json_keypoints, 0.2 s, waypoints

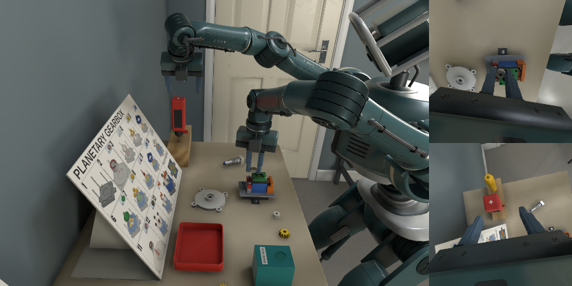R 577 -170 276, -4 -50 -87, -100 7 1, 74. L 376 -24 82, 0 0 -100, -94 35 0, 20. Base. Camera 577 743 576, -9 -88 -47, -100 9 3
{"right": {"points": [582.0, -110.8, 379.6, 623.9, -173.7, 275.3, 530.1, -167.2, 276.0]}, "left": {"points": [376.1, -23.9, 201.6, 357.9, -17.0, 81.5, 395.0, -31.0, 81.7]}, "base": [0.0, 0.0, 0.000]}

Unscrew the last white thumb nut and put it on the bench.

{"right": {"points": [581.9, -110.4, 379.6, 623.9, -173.4, 275.3, 530.1, -166.9, 276.0]}, "left": {"points": [376.7, -24.7, 202.6, 359.5, -3.7, 82.7, 393.5, -44.4, 82.4]}, "base": [0.1, 0.0, 0.000]}
